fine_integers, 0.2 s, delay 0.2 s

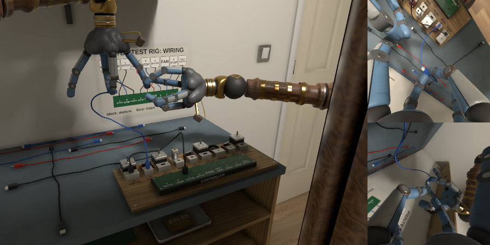R 594 99 239, 32 95 0, 0 0 100, 24, tips 0 -22 179, 146 0 158, 0 22 179, -144 0 159. L 627 214 247, 0 0 -100, -100 0 0, 6, tips 0 12 178, 116 0 177, 0 -13 178, -116 0 177. Base. Camera -176 386 451, 82 -44 -37, -47 -88 1
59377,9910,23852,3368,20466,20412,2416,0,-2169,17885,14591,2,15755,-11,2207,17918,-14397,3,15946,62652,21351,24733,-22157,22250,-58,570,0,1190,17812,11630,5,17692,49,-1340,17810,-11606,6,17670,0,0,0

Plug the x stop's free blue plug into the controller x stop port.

61809,16962,23738,3456,20453,20346,2414,0,-2152,17878,14629,2,15730,-6,2195,17920,-14649,3,15701,62676,21368,24775,-22129,22286,-60,0,0,-461,16746,11596,4,17707,-17,1233,16119,-11582,5,17638,-1,6,3
